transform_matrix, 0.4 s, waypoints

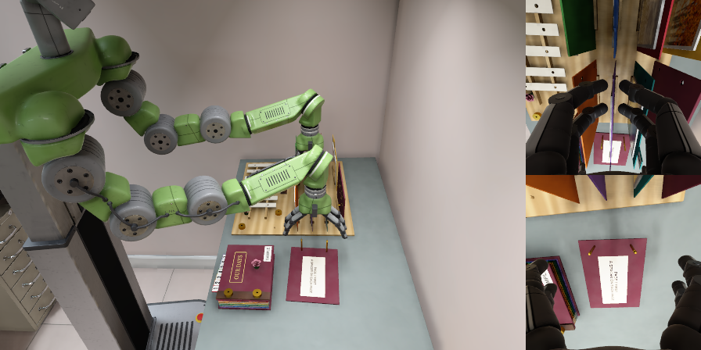R 609 -31 104, 0 0 -100, 98 -20 0, 126, tips 18 -88 137, 18 88 138, -18 88 138, -18 -87 138. L 635 236 150, 0 0 -100, 99 -12 0, 14, tips 18 14 147, 18 -15 146, -18 -15 146, -18 15 147. Base. Camera 464 -847 904, 0 82 -57, 100 -5 -7
right matrix: 0.196 0.981 -0.001 0.609 0.981 -0.196 -0.003 -0.031 -0.003 0.000 -1.000 0.104; gripper: 0.126; thumb: 0.018 -0.088 0.137; index: 0.018 0.088 0.138; middle: -0.018 0.088 0.138; ring: -0.018 -0.087 0.138
left matrix: 0.125 0.992 0.001 0.635 0.992 -0.125 -0.005 0.236 -0.005 0.001 -1.000 0.150; gripper: 0.014; thumb: 0.018 0.014 0.147; index: 0.018 -0.015 0.146; middle: -0.018 -0.015 0.146; ring: -0.018 0.015 0.147
base: 0.000 0.000 0.000

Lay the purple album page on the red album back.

right matrix: 0.196 0.981 -0.001 0.609 0.980 -0.196 -0.003 -0.032 -0.003 -0.001 -1.000 0.104; thumb: 0.018 -0.088 0.138; ring: -0.018 -0.088 0.138
left matrix: 0.133 0.991 0.003 0.635 0.991 -0.133 0.003 0.236 0.003 0.002 -1.000 0.145; gripper: 0.013; thumb: 0.018 0.015 0.147; index: 0.018 -0.015 0.147; middle: -0.018 -0.015 0.147
